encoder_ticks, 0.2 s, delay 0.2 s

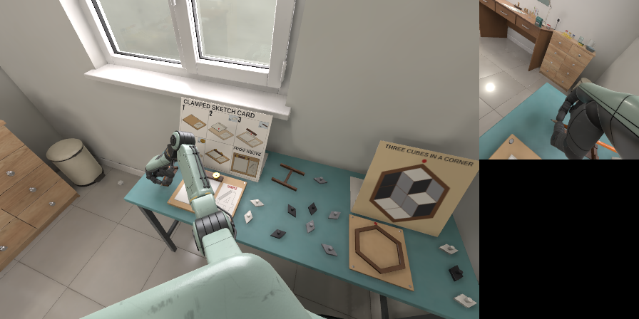R joints -91 42 63 34 -87 -48, -60 666 784, -8 -12 -99, -82 57 0, 0, tips 23 45 128, 26 64 131, 8 54 76, -14 52 68. Torso joints 521. Base. Head 68 48. Camera 59 73 1500, 25 62 -74, 93 -37 0
1014,2525,2761,2432,1055,1499,0,23,45,128,26,64,131,8,54,76,-14,52,68,521,0,0,2048,2822,2594

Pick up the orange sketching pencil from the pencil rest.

1014,2519,2782,2426,1048,1501,0,24,52,125,27,57,126,8,54,76,-14,52,68,521,0,0,2048,2822,2594
